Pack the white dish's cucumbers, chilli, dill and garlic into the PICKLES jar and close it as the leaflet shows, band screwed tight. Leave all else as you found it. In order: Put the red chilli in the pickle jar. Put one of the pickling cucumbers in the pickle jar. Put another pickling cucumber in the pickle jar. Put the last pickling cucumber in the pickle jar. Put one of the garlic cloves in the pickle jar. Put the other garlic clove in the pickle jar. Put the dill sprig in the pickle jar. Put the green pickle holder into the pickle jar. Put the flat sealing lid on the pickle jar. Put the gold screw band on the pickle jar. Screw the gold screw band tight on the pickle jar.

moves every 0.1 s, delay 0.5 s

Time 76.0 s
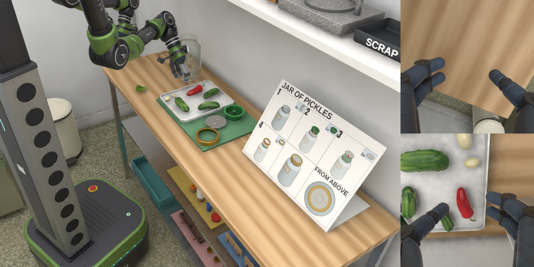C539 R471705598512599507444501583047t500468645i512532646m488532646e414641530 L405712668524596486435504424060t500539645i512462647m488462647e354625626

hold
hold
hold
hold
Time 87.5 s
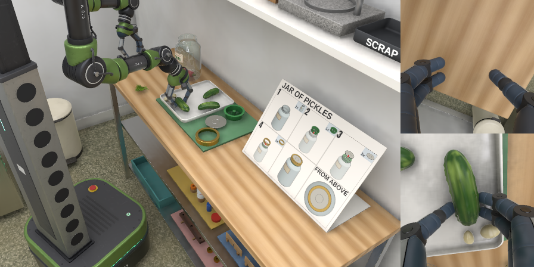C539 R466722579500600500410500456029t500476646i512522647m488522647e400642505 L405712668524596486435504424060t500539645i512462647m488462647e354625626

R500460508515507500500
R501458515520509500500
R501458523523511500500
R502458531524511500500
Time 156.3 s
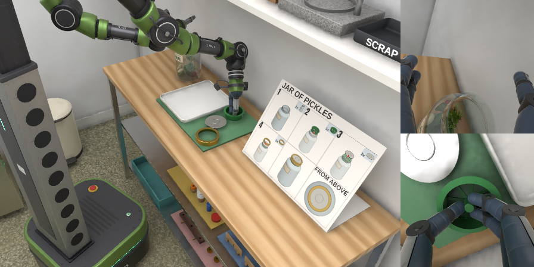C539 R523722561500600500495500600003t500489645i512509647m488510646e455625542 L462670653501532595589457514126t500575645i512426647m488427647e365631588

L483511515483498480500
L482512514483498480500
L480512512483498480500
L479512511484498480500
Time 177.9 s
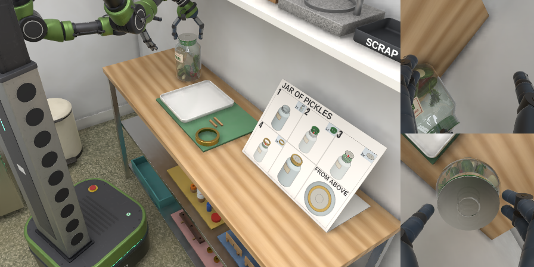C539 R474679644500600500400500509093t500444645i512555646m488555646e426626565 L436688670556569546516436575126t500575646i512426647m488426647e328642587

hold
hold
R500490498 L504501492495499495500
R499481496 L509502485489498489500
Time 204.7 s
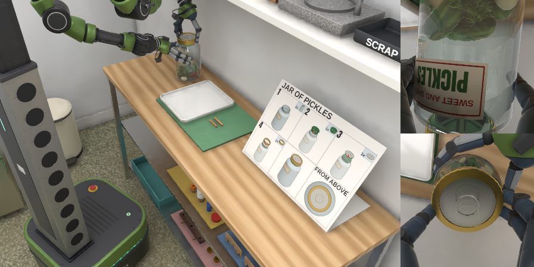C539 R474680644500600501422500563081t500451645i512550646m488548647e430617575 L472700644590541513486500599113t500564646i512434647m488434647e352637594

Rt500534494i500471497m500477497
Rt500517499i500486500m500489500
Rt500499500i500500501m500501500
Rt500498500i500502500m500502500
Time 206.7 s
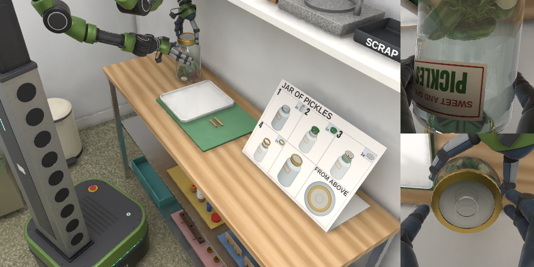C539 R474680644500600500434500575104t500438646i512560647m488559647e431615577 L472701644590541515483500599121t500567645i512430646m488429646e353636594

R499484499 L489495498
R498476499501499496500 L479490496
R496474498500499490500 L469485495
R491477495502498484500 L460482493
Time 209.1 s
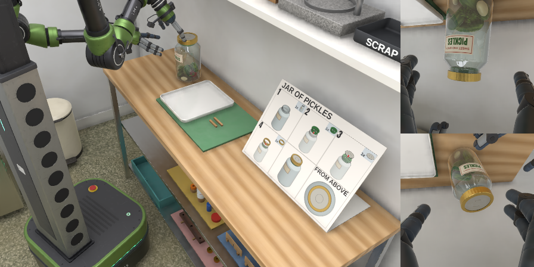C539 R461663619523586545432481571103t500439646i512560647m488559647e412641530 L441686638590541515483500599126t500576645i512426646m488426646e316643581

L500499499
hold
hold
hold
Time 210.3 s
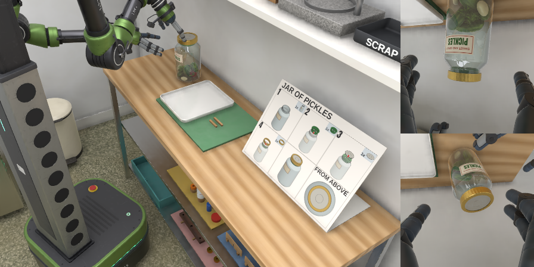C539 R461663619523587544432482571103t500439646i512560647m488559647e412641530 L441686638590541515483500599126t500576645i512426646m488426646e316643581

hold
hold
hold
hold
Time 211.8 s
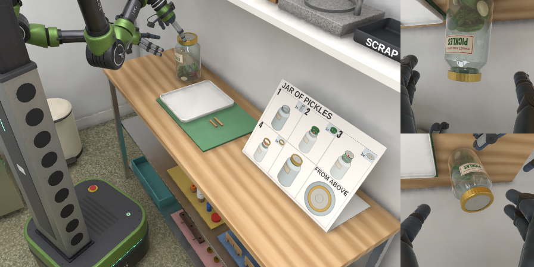C539 R461663619523587544432482571103t500439646i512560647m488559647e412641530 L441686638590541515483500599126t500576645i512426646m488426646e316643581

hold
hold
hold
hold
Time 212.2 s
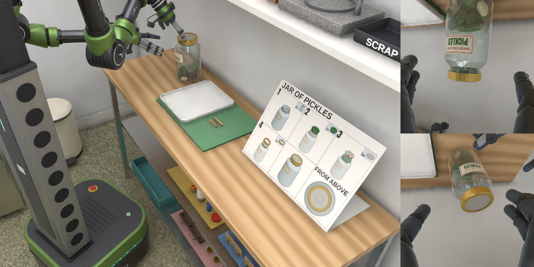C539 R461663619523587544432482571103t500439646i512560647m488559647e412641530 L441686638590541515483500599126t500576645i512426646m488426646e316643581

hold
hold
hold
hold
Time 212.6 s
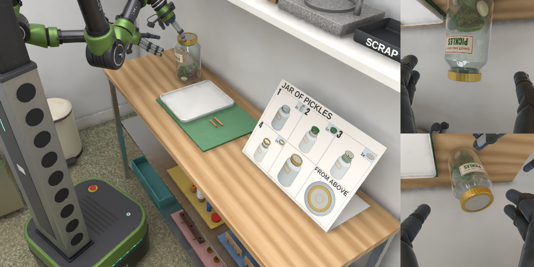C539 R461663619523587544432482571103t500439646i512560647m488559647e412641530 L441686638590541515483500599126t500576645i512426646m488426646e316643581

hold
hold
hold
hold
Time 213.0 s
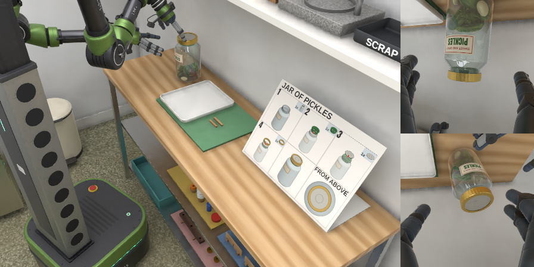C539 R461663619523587544432482571103t500439646i512560647m488559647e412641530 L441686638590541515483500599126t500576645i512426646m488426646e316643581

hold
hold
hold
hold
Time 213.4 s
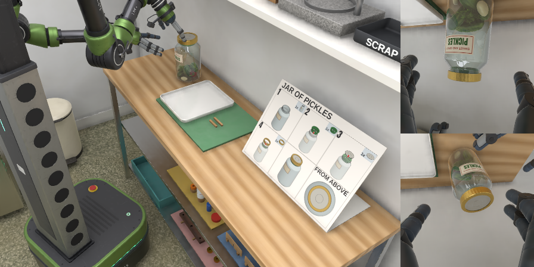C539 R461663619523587544432482571103t500439646i512560647m488559647e412641530 L441686638590541515483500599126t500576645i512426646m488426646e316643581

hold
hold
hold
hold
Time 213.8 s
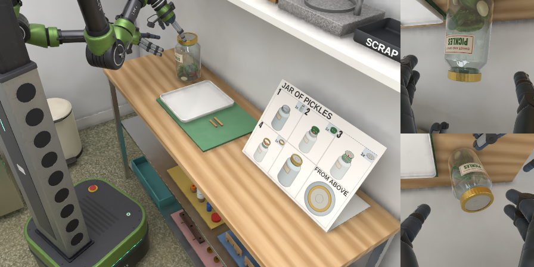C539 R461663619523587544432482571103t500439646i512560647m488559647e412641530 L441686638590541515483500599126t500576645i512426646m488426646e316643581

hold
hold
hold
hold
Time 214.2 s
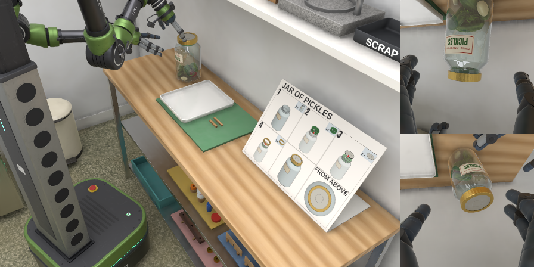C539 R461663619523587544432482571103t500439646i512560647m488559647e412641530 L441686638590541515483500599126t500576645i512426646m488426646e316643581

hold
hold
hold
hold
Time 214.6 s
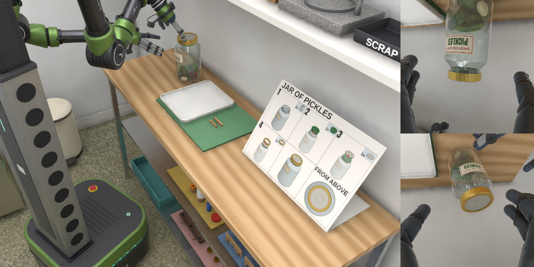C539 R461663619523587544432482571103t500439646i512560647m488559647e412641530 L441686638590541515483500599126t500576645i512426646m488426646e316643581

hold
hold
hold
hold
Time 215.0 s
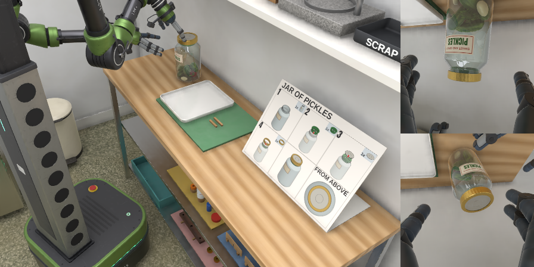C539 R461663619523587544432482571103t500439646i512560647m488559647e412641530 L441686638590541515483500599126t500576645i512426646m488426646e316643581

hold
hold
hold
hold
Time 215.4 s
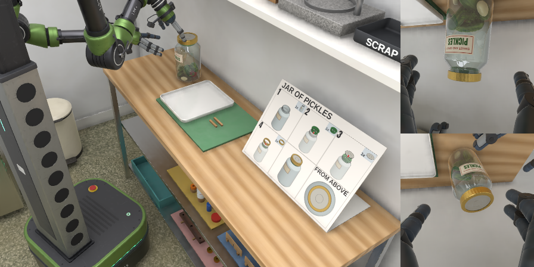C539 R461663619523587544432482571103t500439646i512560647m488559647e412641530 L441686638590541515483500599126t500576645i512426646m488426646e316643581

hold
hold
hold
hold
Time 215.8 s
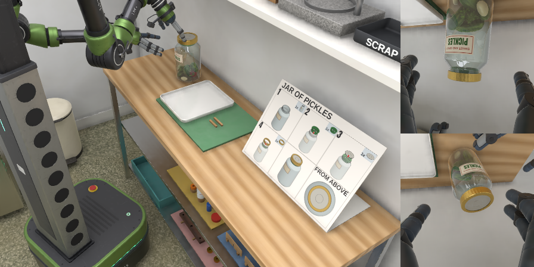C539 R461663619523587544432482571103t500439646i512560647m488559647e412641530 L441686638590541515483500599126t500576645i512426646m488426646e316643581

hold
hold
hold
hold
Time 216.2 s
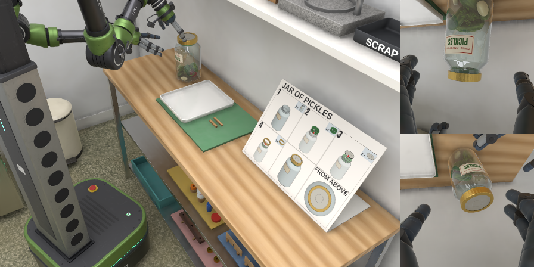C539 R461663619523587544432482571103t500439646i512560647m488559647e412641530 L441686638590541515483500599126t500576645i512426646m488426646e316643581

hold
hold
hold
hold
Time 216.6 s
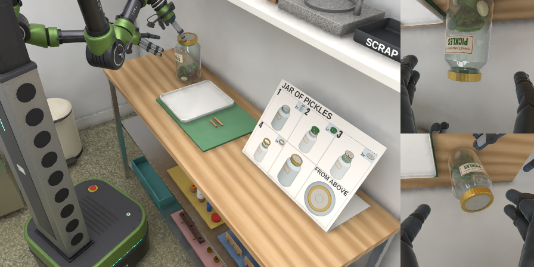C539 R461663619523587544432482571103t500439646i512560647m488559647e412641530 L441686638590541515483500599126t500576645i512426646m488426646e316643581

hold
hold
hold
hold
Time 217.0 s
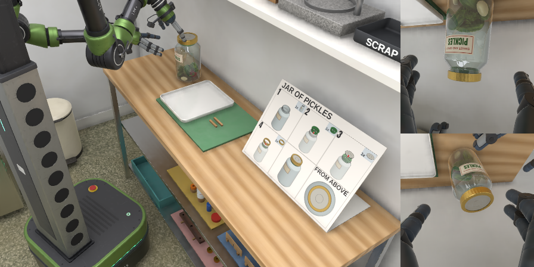C539 R461663619523587544432482571103t500439646i512560647m488559647e412641530 L441686638590541515483500599126t500576645i512426646m488426646e316643581

hold
hold
hold
hold
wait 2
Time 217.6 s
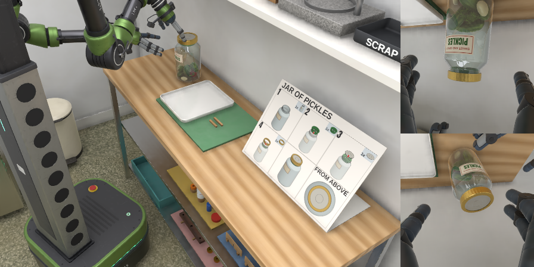C539 R461663619523587544432482571103t500439646i512560647m488559647e412641530 L441686638590541515483500599126t500576645i512426646m488426646e316643581

hold
hold
hold
hold
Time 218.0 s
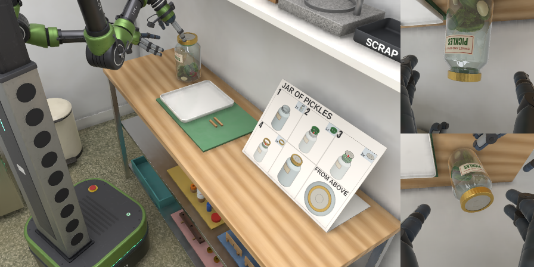C539 R461663619523587544432482571103t500439646i512560647m488559647e412641530 L441686638590541515483500599126t500576645i512426646m488426646e316643581

done
